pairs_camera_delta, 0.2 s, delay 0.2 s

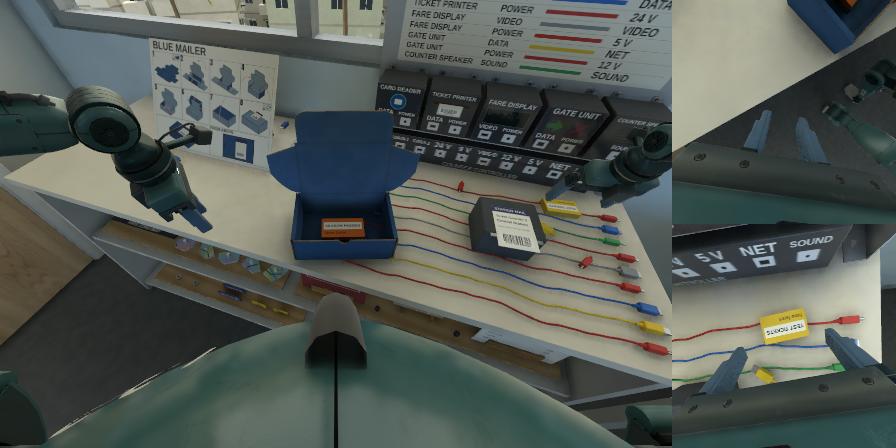R 570 -59 625, 8 35 93, 98 15 -14, 109. L -249 -13 491, 13 53 84, 49 70 -52, 36. Base. Head 0 50. Camera 1258, 0 -64 -77

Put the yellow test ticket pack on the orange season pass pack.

R: position x=+4 y=+5 z=+35 | L: position x=+0 y=+0 z=+0 | base forward=+0 left=+0 turn_left=+0.0
